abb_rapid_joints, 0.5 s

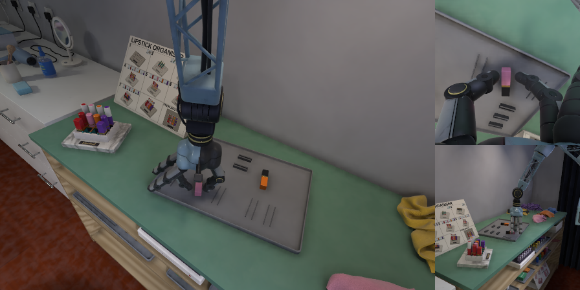R joints 43 53 27 114 128 -26 87, 603 -209 52, 0 2 -100, -43 90 2, 27, tips 0 -27 176, 30 123 158, 0 24 178, -30 125 157. Torso joints 645. Camera 224 -422 581, 70 30 -65, 45 -89 8
MoveAbsJ [43.4,53.5,26.8,113.5,128.1,-25.9,87.1], vmax, fine, tool0;
g_MoveTo 27.3;
Set_thumb [0.0,-26.7,175.7];
Set_index [30.3,123.3,158.3];
Set_middle [0.0,23.9,178.0];
Set_ring [-30.3,124.8,156.7];
Set_torso [644.6];

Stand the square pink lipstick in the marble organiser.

MoveAbsJ [42.8,54.5,26.1,112.7,127.7,-25.6,87.4], vmax, fine, tool0;
g_MoveTo 27.4;
Set_thumb [0.0,-26.9,175.7];
Set_index [30.3,125.4,156.6];
Set_middle [0.0,23.6,177.9];
Set_ring [-30.3,124.8,156.9];
